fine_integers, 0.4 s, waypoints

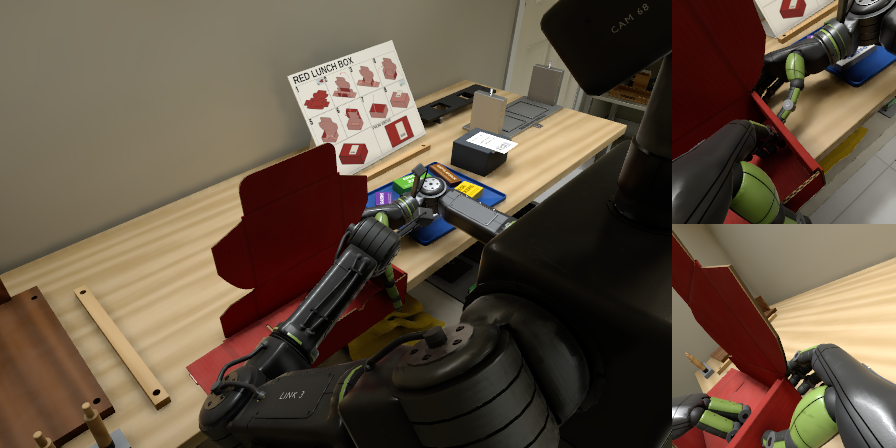R 508 -117 855, -37 88 -31, 92 39 1, 60, tips 12 7 124, 21 83 126, 4 81 125, -12 77 122, -28 79 109. L 402 -87 838, -18 -26 -95, -96 26 11, 86, tips 15 3 124, 21 -98 126, 4 -98 125, -12 -98 122, -28 -97 106. Base. Camera -58 435 1482, 61 -54 -58, -68 -73 -3
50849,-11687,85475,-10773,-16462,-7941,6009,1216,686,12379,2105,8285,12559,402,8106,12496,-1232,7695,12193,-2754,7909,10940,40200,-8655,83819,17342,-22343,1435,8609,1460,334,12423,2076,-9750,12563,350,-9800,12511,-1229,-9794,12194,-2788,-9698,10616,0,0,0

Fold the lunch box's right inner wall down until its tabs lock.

50314,-11805,85030,-11192,-16139,-8204,4509,1484,1207,12432,2141,8122,12552,398,8059,12492,-1235,7677,12190,-2760,7890,10942,39133,-8837,82162,16697,-22730,1400,8988,1477,323,12429,2698,-10657,12346,355,-9782,12513,-1225,-9791,12197,-2821,-9889,10567,-12,-11,-4
